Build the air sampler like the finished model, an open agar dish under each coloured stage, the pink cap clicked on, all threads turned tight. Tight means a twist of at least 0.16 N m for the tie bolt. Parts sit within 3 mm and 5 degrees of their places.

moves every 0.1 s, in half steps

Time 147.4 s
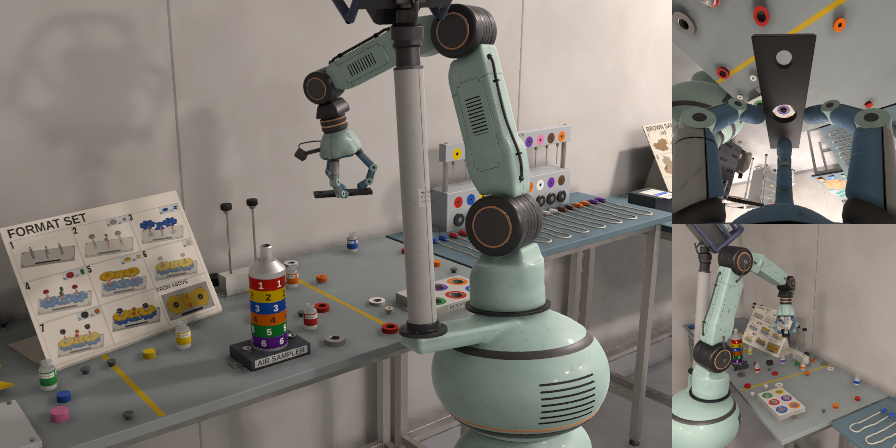C516 R508602692522598503540489591041t500470633i526516633m479513631e563512645

B500511528
B500516543
B499520554
B499524563
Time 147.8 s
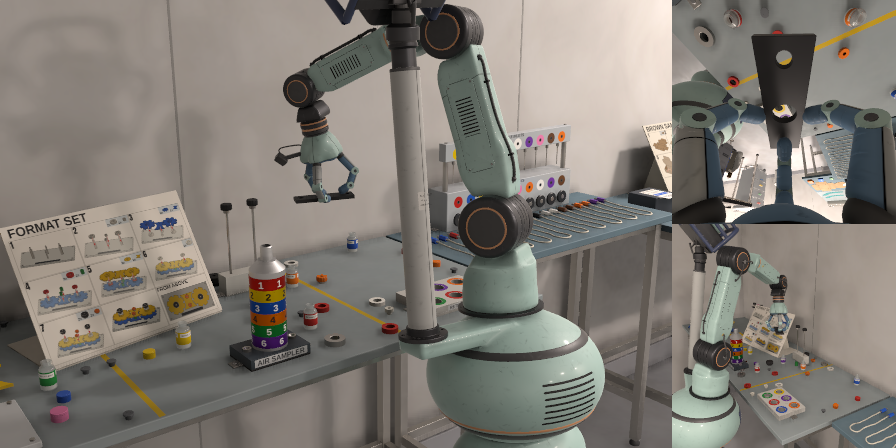C516 R496602680521598505529489595041t500470633i526516633m479513631e555512640

B499526569
B499527572
B498527571
B498525567
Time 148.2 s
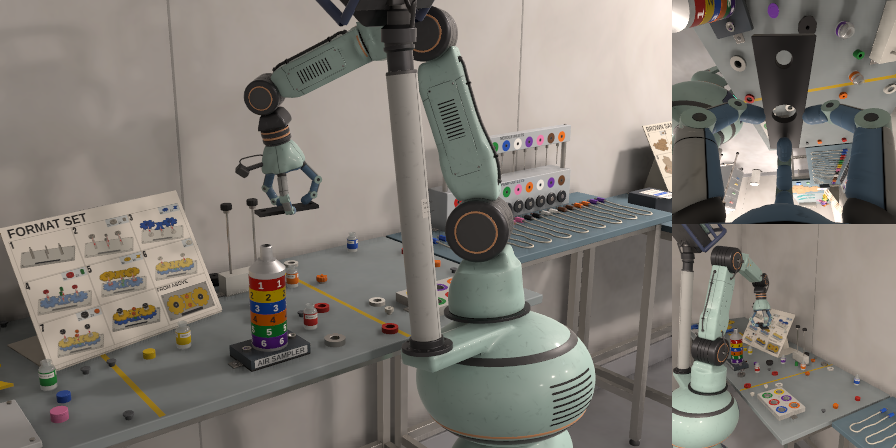C516 R476602656520598510508489599041t500470633i526516633m479513631e543512630

B499521559
B500517549
B500513536
B500508521
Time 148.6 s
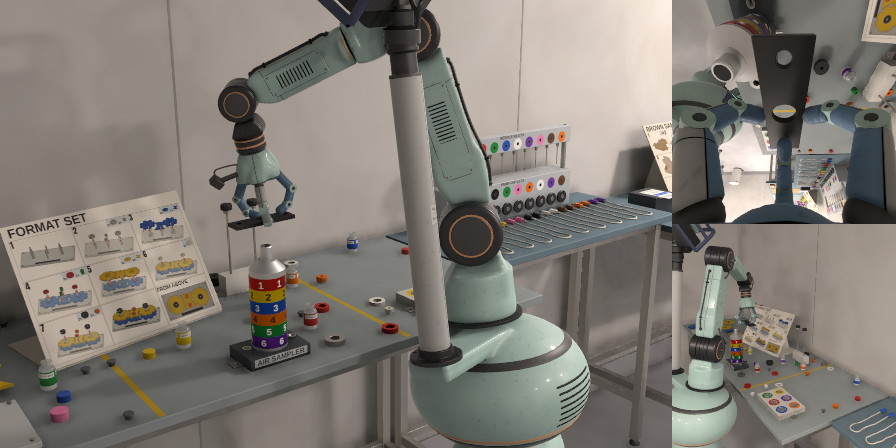C516 R466602637518598513493488599041t500470633i526516633m479513631e536512621

hold
hold
hold
hold
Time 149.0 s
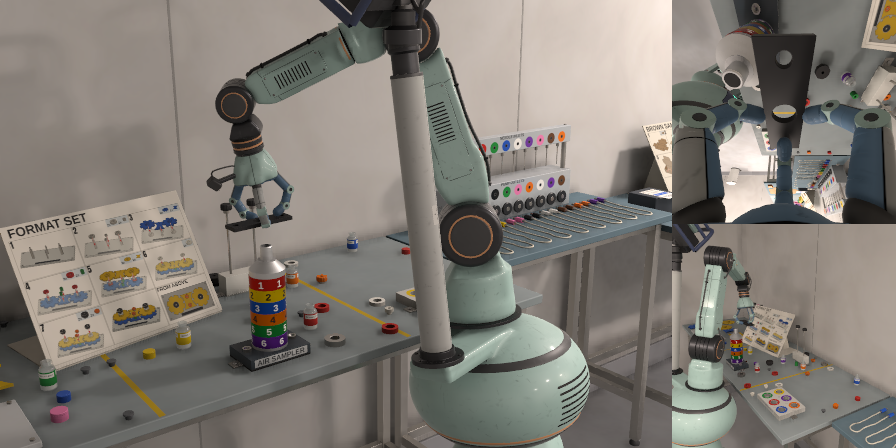C516 R466602636518598513492489599041t500470633i526516633m479513631e536512621

hold
R497502492500498500500
R495504487500496500500
R496504489
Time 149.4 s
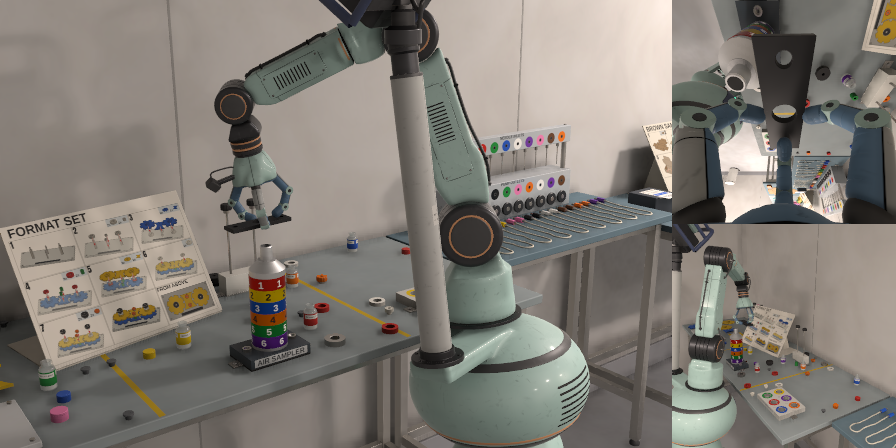C516 R465603634518598513490489599041t500470633i526516633m479513631e535512621

R498502495
hold
hold
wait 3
R506502485
